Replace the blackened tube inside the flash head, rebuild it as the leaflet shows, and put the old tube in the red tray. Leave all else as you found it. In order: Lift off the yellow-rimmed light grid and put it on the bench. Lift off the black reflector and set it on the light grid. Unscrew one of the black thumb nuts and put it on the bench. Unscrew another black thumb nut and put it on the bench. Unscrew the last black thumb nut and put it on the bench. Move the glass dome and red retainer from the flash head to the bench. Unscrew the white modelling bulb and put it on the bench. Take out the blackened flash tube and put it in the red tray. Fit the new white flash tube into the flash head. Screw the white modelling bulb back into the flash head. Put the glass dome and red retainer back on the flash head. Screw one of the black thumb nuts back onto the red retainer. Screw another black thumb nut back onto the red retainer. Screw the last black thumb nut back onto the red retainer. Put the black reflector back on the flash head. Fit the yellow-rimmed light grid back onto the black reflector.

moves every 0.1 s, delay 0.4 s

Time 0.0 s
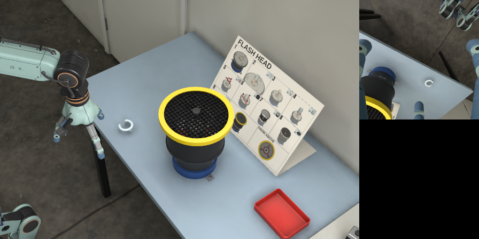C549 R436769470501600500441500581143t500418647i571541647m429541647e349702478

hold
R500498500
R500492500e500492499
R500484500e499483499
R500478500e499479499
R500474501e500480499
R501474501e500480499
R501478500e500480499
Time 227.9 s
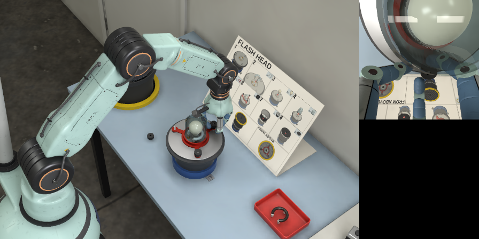C549 R533813519500600500491500600030t500481646i530503647m483510646e472704481

R484501493t500509498i503501501
R499500487t500509497
R509500480t500504499i503500501
R512501482t500499500m501495499
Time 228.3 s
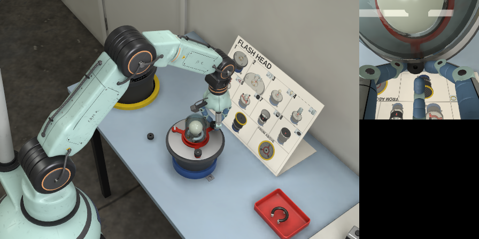C549 R528813522501600500492500600026t500474648i513510645m483510646e468701481

R513501490m502490498
R513501504i501500500m506489497
R514500517m503493498
R509501521m500497500
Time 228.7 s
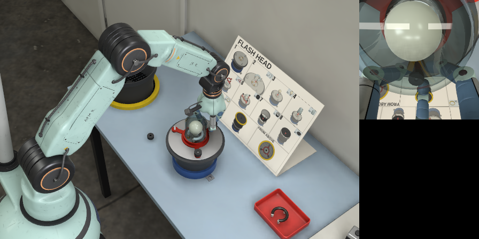C549 R528813517501600500491500600028t500483645i517510646m481522647e469700478

R501501518i490506499m499500501
R490501512i485506498
R478500504i490502498
R476500498t500505499i498500500
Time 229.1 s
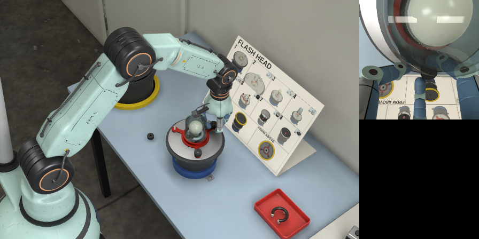C549 R533813519500600500492500600029t500481646i530503647m484509645e472704481

R485501493t500509497
R499501487t500509497i502499500
R508501480t500504498m501499499
R512501482t500499500i501500500m501495499
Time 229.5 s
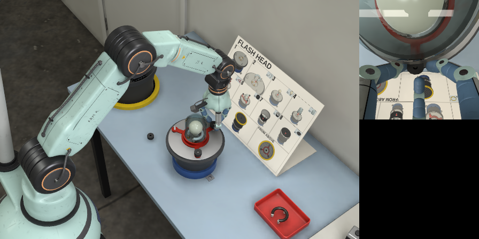C549 R528813522501600500492500600028t500474648i516511646m484510646e468701481

R513501490t500498501m501490498
R513501503m505488497
R514500516m503492498
R510501521m500497500
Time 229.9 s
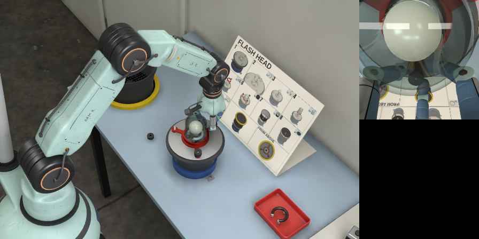C549 R528813517501600500491500600028t500483645i517510646m482523647e469700478

R501501518i491503499m499500501
R489501512i486504498
R478501505i489501497
R477501498i497502499
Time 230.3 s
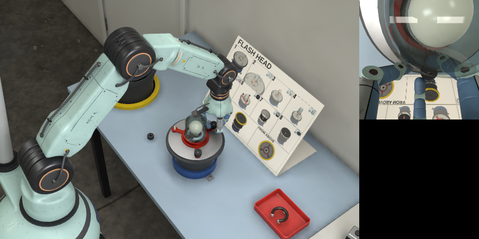C549 R533813519500600500491500600029t500481646i529503647m484508645e472704481

R485501493t500509497i500501500
R498500487t500509497i502500501m500501500
R507501480t500508497
R511501483t500502499
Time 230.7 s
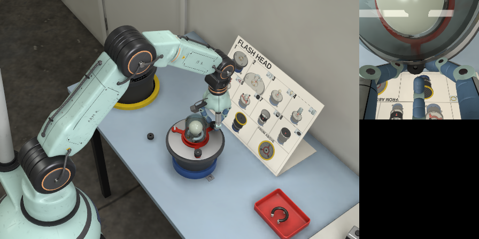C549 R528813522501600500491500600027t500473648i516509645m484509646e468701481

R513501491t500498500m503488497
R514501502t500497501m504484496
R515500514m504491497
R510501519i492495497m500499500
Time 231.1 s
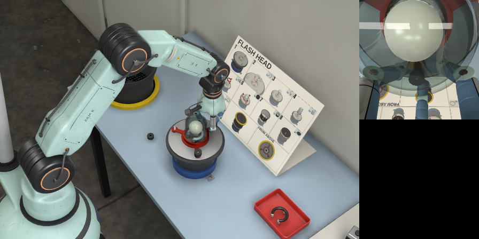C549 R528813517501600500491500600028t500484645i517510646m481522648e469700478

R501501517i488497496m499502501
R489500512i482503496
R478500504i488499496m499502501
R476501498i496501499
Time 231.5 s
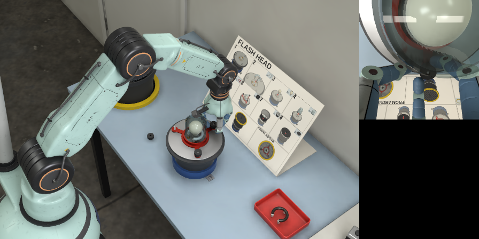C549 R533813519500600500492500600029t500481646i530506648m484507644e472704481

R482501492t500509497i502502501
R499499492t500509497i504502502
R511501494t500508498
R512501497500490501500t500504499m501496499
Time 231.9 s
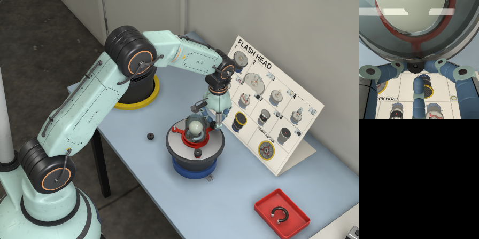C549 R529813522501600500491500600026t500473648i514508644m483509646e469701481

R507500498500475500500
R502500500500476500500t500501499m501496499
R500500501500488500500
hold
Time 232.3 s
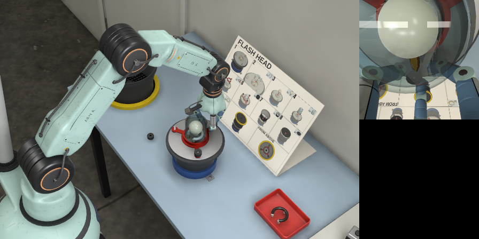C549 R529813519501600500490500599024t500482646i517510646m483513646e469702480

Rt500499500m500500501
Rt500498501i497498501m499501501
Rt500498501m499502501
Rt500498501i496498500
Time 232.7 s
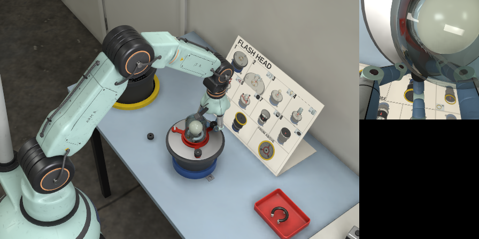C549 R530814519500600500464500593023t500482645i517510646m482509646e470702480

Rt500500501i498499499m502500499
Rt500507497i491495495m510495495
Rt500513494i484491490m517490491
Rt500515492i480489487m520488488
Rt500509496i486492492m513493493
Rm513494494
hold
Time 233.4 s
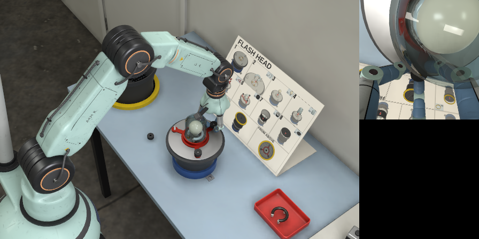C549 R529814519500600500464500593021t500482646i515508646m483510646e470702480

hold
R500499499500507500500
R500499499500513500500
R500499500500516500500
R500499500500517500500
R500499500500516500500i484493492m512491493
R500499500500516500500i484495492
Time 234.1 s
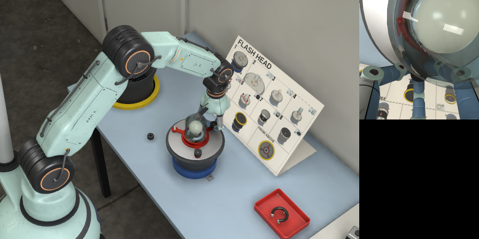C549 R530814519500600500471500596019t500482645i515508646m485510646e470702480

R500499500500516500500i484496492m510489493
R501499499500516500500i483497492m511488493
R501499499500512500500t500510495i480497490m512486491
R500500500500494500500i479498490
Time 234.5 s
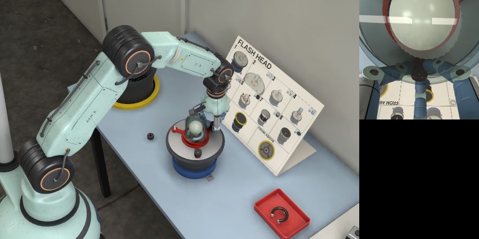C549 R529814519500600500495500600019t500483645i516505646m486511645e470702480

Ri479499490m510484492
hold
Ri479499491
Ri479500490m511484491
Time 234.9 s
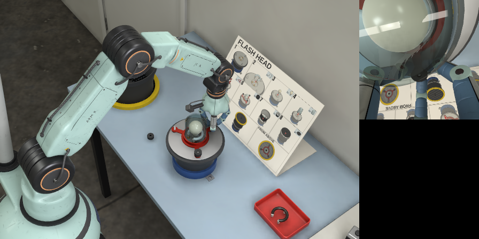C549 R529814519500600500512500599018t500483645i516504646m488512645e470702480

Rt500505498i490498496m506492496
R501499500t500501500i500499500m501500500
Rt500498500i502501500m498501500
Rt500496500i503503500m496502500
Rt500496500i503503500
Rt500497500i502502500
Rt500499500i502502500
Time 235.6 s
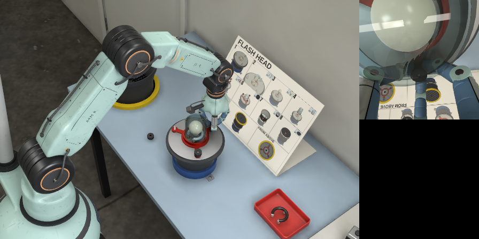C549 R529814519500600500504500600020t500482646i517504646m486512646e470702480

Rt500498500i502503500m498500500
R499494500t500498501i502504500m497499501
R499484500t500498501i501504500m497499501
R500471500t500498501
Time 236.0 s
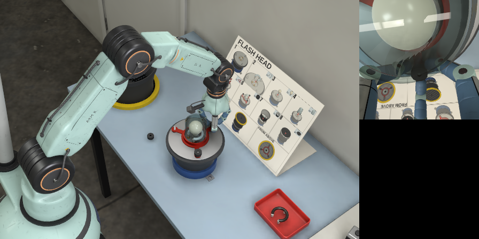C549 R530813519500600500505500600028t500478646i520507646m482514646e470702480

R500458500
R500454500m499500500
R500459500
R496469501
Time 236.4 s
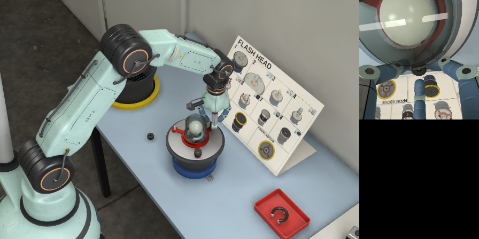C549 R529806519500600500505500600033t500476646i521512646m480513646e467699479

R488480503500499500500
R475490507
R461495511500498500500
R452500513499497501500
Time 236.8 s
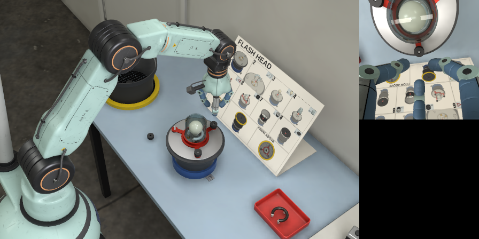C549 R529789520500600500505500600034t500475647i521512646m479513646e462693475

R449504513499497501500
R449510513500497501500
R450515513
R454522512500498500500
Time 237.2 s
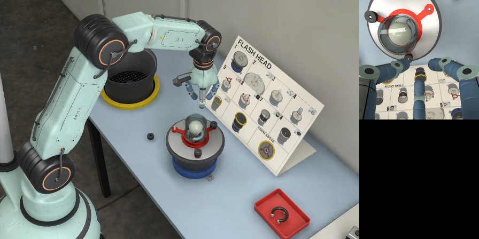C549 R513786524501600500501500600034t500475647i521512646m479513646e452687474

R457529511500497500500
R463536509500497501500
R470542508501497501500
R478547506501497501500
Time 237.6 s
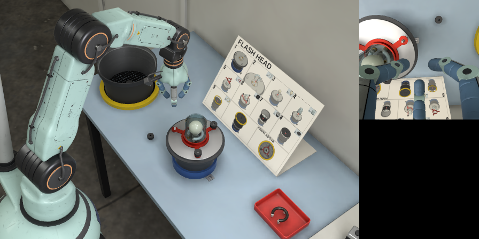C549 R492793529501600500498500600034t500475647i521512646m479513646e444684474

R483551504500497501500
R489550502
R494548501501499500500
R497541500
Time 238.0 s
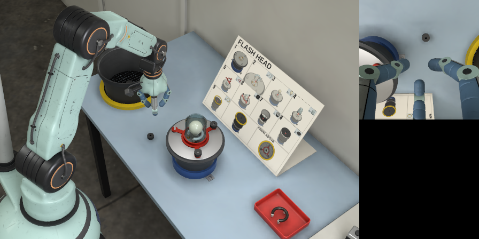C549 R478811533500600500493500600034t500475647i521512646m479513646e445687481

R499528500
R500516500
hold
R500501500
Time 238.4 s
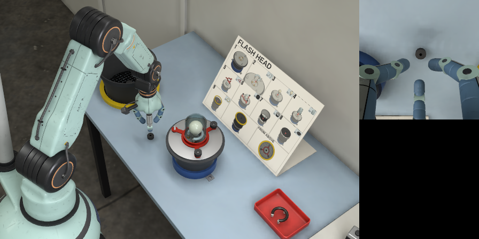C549 R475832533500600500491500600034t500475647i521512646m479513646e451697492

hold
hold
R500510501
R500520502t500505500i496498500m504497500
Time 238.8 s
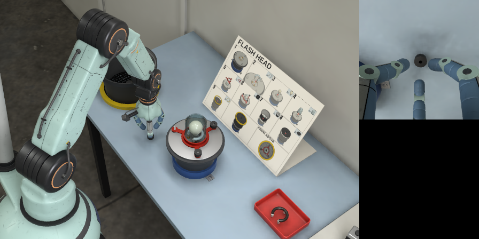C549 R475836533500600500491500600034t500475647i521512646m479513646e453699495

R501522502
R500519501t500505500
R500511500t500505500i496498500m504497500
Rt500505500i496498500m504498500
Rt500505500m504498500
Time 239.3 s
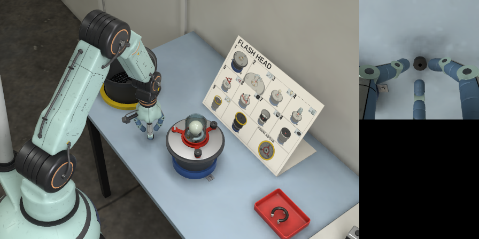C549 R475842534500600500492500600030t500477647i520511646m480512647e455704498

Rt500503499i498499499m503498499
Rt500507496i491495495m509494495
Rt500512494i485491492m515491491
R500499500t500513493i484491491m517490490
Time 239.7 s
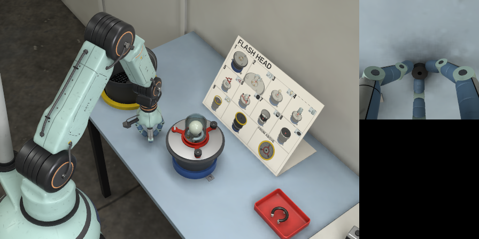C549 R475846534500600500492500600021t500483647i517510647m484510647e456706500

R500490500t500512494
R500478500
R500465500
R500453500i485493492
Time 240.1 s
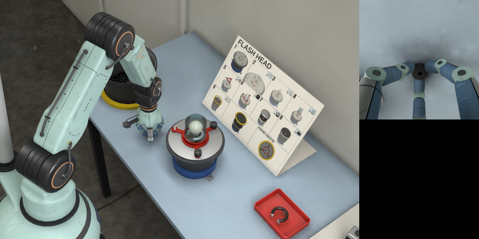C549 R475845534500600500492500600019t500484646i515508646m485509646e456706500

R502448499
R504448497
R509448493
R515452489
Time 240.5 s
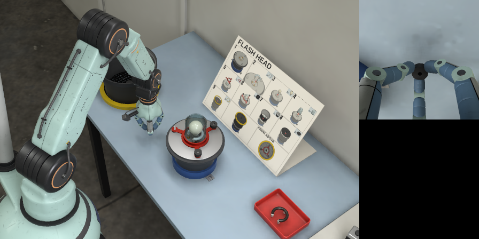C549 R475831534500600501491499600018t500484646i515508646m485509646e451696492

R522455483
R528460478499500500500
R531465476
R531468477
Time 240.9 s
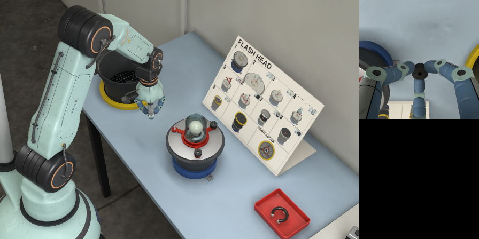C549 R479809531500600501491499600018t500484646i515508646m485509646e444686479

R526476480
R519487485
R512501491
R505514496
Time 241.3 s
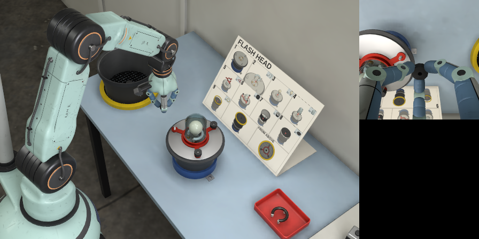C549 R492792521500600501491499600018t500484646i515508646m485509646e442681469

R501528499
R500534500
R500530500
R500521500i484494492m516489490
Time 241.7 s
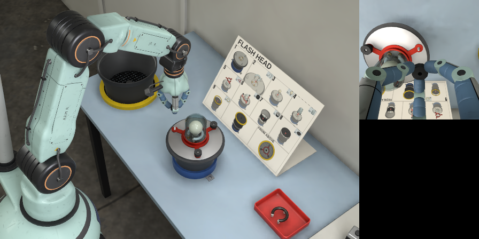C549 R497792516500600500491500600018t500484646i515508646m485509646e444682468

R499510500
R499503500
hold
hold
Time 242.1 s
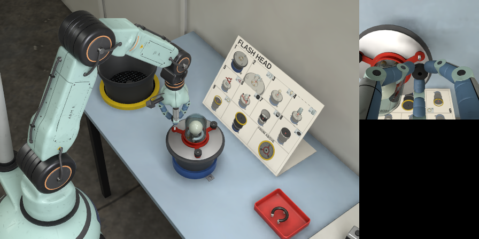C549 R497804517500600500491500600018t500484646i515509646m485509646e449685472

R500501499
R500502499
R500503499
R500505500
R500506500
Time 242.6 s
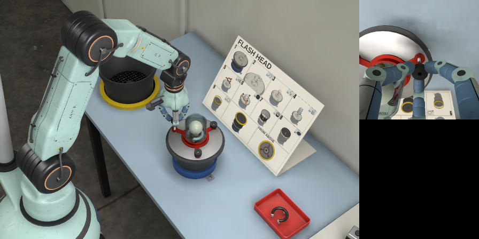C549 R497805517500600500491500600018t500484646i515509646m484509646e449685473

R500505500
R500505500
R500506500
R500506500
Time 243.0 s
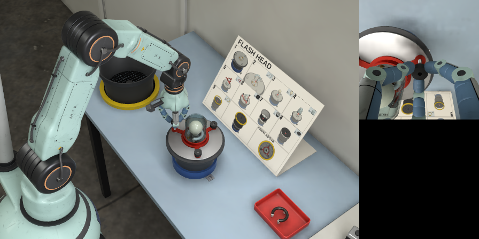C549 R497807516500600500491500600018t500484646i515509646m484509646e450686473

R500505500
R500505500
R500506500
R500506500i485493492m517491490
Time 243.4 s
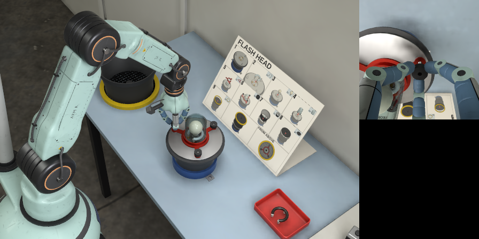C549 R497809516500600500491500600018t500484646i515509646m484509646e451687474

R500506500
R500506500
R500499500
R500499500
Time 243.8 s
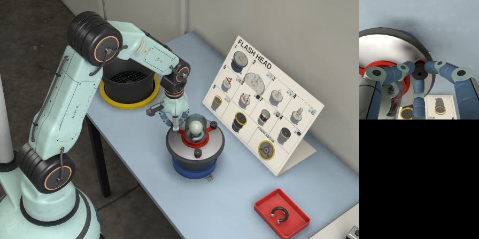C549 R497812516500600500491500600018t500484646i515509646m484509646e452688475

hold
hold
hold
hold
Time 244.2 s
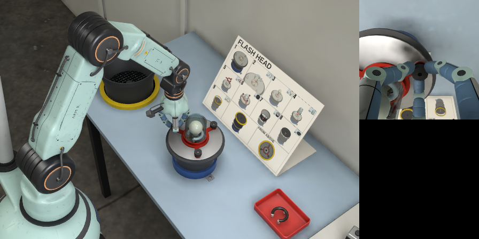C549 R497812516500600500492500600018t500484646i515509646m484509646e452688475

Rt500506497i491496496m510494495
Rt500501499i498499499m502499499
Rt500498500i501501500m499501500
Rt500498500i502501500m498501500
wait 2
R498500503
R491501510
R488501510i499500500m501500500
R490501501
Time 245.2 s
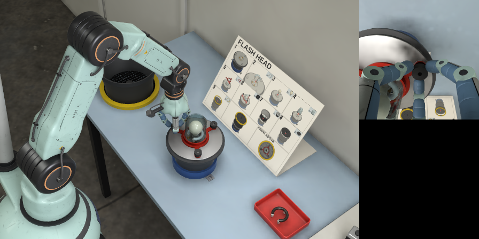C549 R497812516500600500491500600024t500482646i517510646m482510646e452688475

R497501490t500505498
R506500480t500504498
R511500479500500501500t500501500m500496499
R513501489m501488498
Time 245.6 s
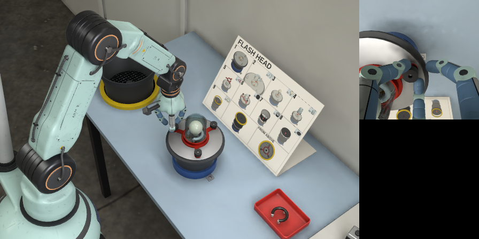C549 R493812518500600500491500600025t500479647i517510646m482511646e451687476

R513501501t500499501m505485497
R513500513t500499500m505490497
R511500519m501498500
R505501518m500502501
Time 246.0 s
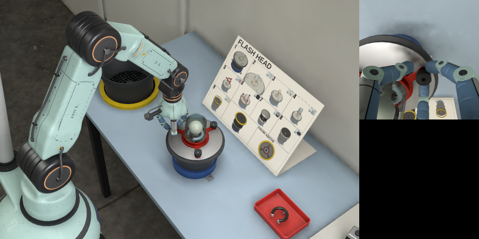C549 R497812512500600500491500600027t500482646i516510646m479515647e452687474

R495501513i487504497m499503501
R483500506i489501497
R476500500t500504499i497500499
R482501495t500509497i501500500
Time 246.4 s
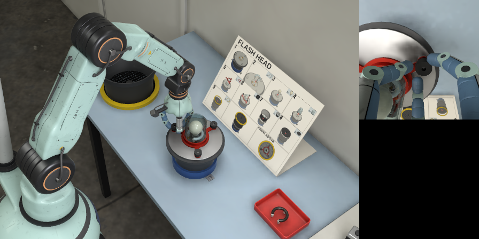C549 R500812518499600500491500600027t500481646i524510648m483508646e454690477

R494501489t500510497
R506500480t500506498
R511500479t500501500
R513501489t500498501m501489499
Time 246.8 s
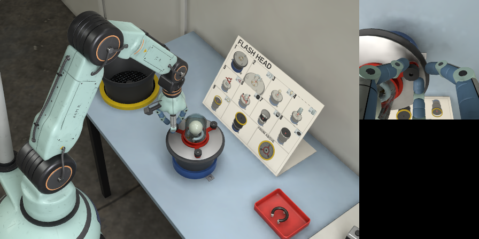C549 R493812518500600500491500600024t500479647i515511645m482510646e451688476

R513501501m505486497
R513500514m505491497
R511500519m501498499
R504501518i492502499m500501500
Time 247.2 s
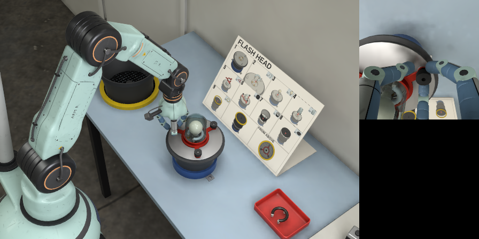C549 R497813512500600500491500600026t500483646i516510645m479515648e452687474

R495501513i487501498
R482501506i488500498m499502501
R476500500i496501499
R481501495t500509497i500501500
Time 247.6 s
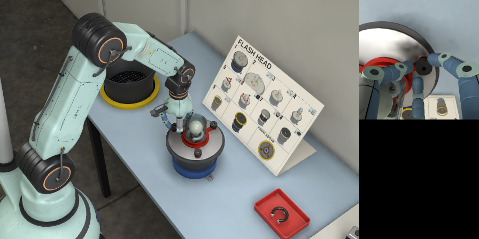C549 R500812518499600500491500600027t500481646i524510647m483508645e454690477

R494501489t500509496
R506500480t500506498
R511500479t500501500i501500500
R513501488t500498501m501489498
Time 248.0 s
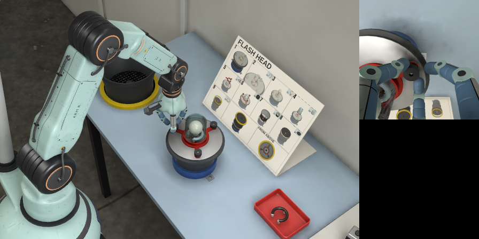C549 R493813518500600500491500600024t500479647i514510645m482510646e451688476

R513501501m505485497
R513500514m506490496
R511500519m501498499
R504500518i492505499m499501500
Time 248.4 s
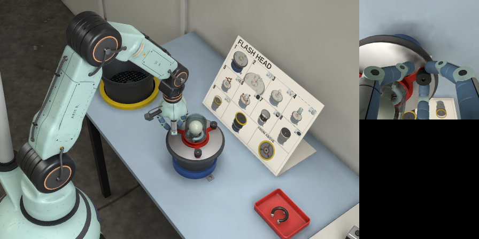C549 R497813512500600500491500600026t500483646i516510645m479516648e452687474

R495501514i486506498m499503501
R483501506i489501497m499502501
R476501500t500505499i497500500
R482501495t500510497i501499500
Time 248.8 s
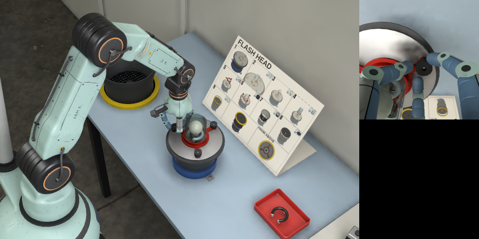C549 R500812518499600500491500600027t500480646i524509647m483508645e454690477

R494500489t500510497
R506500480t500507497
R511501479t500501500
R513501488t500498501m501489499
